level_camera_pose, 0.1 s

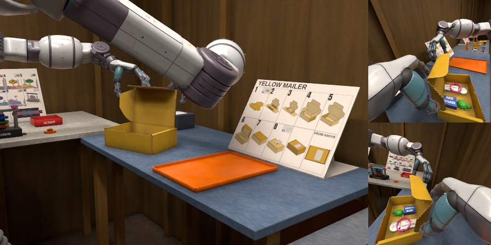R -26 157 1400, -46 89 1, -41 -22 88, 92, tips 21 2 153, 30 114 155, 6 114 154. L -221 156 1529, 21 88 -42, -97 24 2, 91, tips 21 -2 153, 30 -114 155, 6 -114 155. Base. Camera 362, 0 19 98, 100 0 0
R494539600454589501459478588092t500500500i500500500m500500500 L445539632521588458403524502091t500500500i500500500m500500500 B500500500

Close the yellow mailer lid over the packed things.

R492540600452588503463476590086t500508501i500496500m500497500 L446539631523587457403525498084t500497500i500503500m500502500
